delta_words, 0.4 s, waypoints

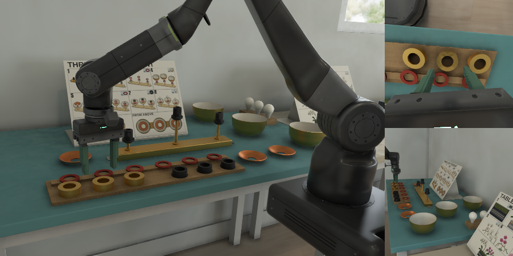R -209 353 801, 0 100 0, -78 0 -62, 63. Base. Camera 416, 2 29 96, 100 -6 0

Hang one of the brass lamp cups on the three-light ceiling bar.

R right 10 down 21 near 9 B500500500
